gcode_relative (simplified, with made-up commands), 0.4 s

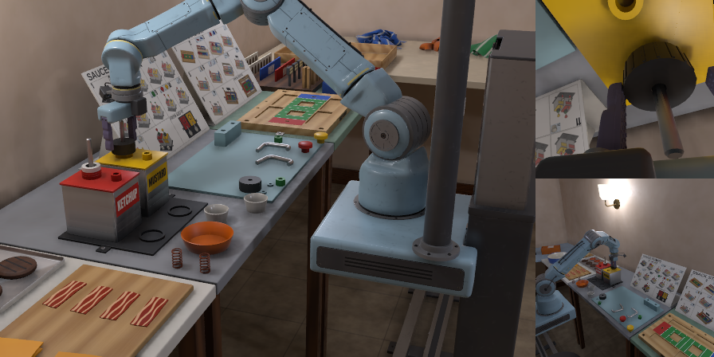R 654 79 158, 1 -1 -100, 23 97 -1, 63. Base. Camera -178 1432 688, 32 -87 -38, -94 -34 -1

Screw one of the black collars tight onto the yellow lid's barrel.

G91 G1 X0.0 Y0.0 Z0.0 A0.0 B0.0 C0.1 S51.0
